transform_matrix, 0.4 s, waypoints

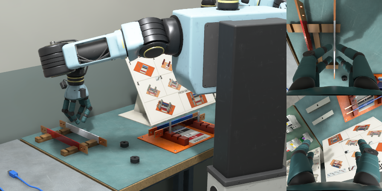R 519 -179 1139, 0 0 -100, 0 100 0, 112, tips 19 -66 131, 19 66 131, -19 66 131, -19 -66 131. L 439 382 920, 0 0 -100, 41 -91 0, 9, tips 19 12 131, 19 -13 131, -19 -12 131, -19 13 131. Base. Camera -1163 702 1511, 90 -32 -30, -34 -94 0
right matrix: -1.000 0.000 -0.002 0.519 0.000 1.000 -0.001 -0.179 0.002 -0.001 -1.000 1.139; gripper: 0.112; thumb: 0.019 -0.066 0.131; index: 0.019 0.066 0.131; middle: -0.019 0.066 0.131; ring: -0.019 -0.066 0.131
left matrix: 0.914 0.406 -0.001 0.439 0.406 -0.914 0.002 0.382 -0.001 -0.002 -1.000 0.920; gripper: 0.009; thumb: 0.019 0.012 0.131; index: 0.019 -0.013 0.131; middle: -0.019 -0.012 0.131; ring: -0.019 0.013 0.131
base: 0.000 0.000 0.000

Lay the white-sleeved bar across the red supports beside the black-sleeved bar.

right matrix: -1.000 0.000 -0.001 0.519 0.000 1.000 -0.001 -0.179 0.001 -0.001 -1.000 1.139
left matrix: 0.914 0.406 -0.001 0.441 0.406 -0.914 0.001 0.382 -0.001 -0.002 -1.000 0.884; gripper: 0.013; thumb: 0.019 0.014 0.131; index: 0.019 -0.015 0.131; middle: -0.019 -0.014 0.131; ring: -0.019 0.015 0.131
